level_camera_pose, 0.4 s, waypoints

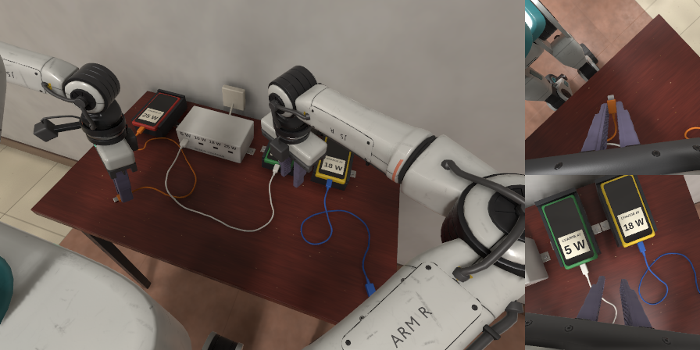R 89 512 387, 13 98 13, 67 1 -74, 30. L -290 530 343, -13 99 -11, -60 1 80, 16. Base. Camera 605, 3 80 60, 100 -4 0
R522628347513598513567501426030 L428632336487599489440501580016 B500500500

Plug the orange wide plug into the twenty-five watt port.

R530628336516598507534501406030 L437631341483599497482500598000
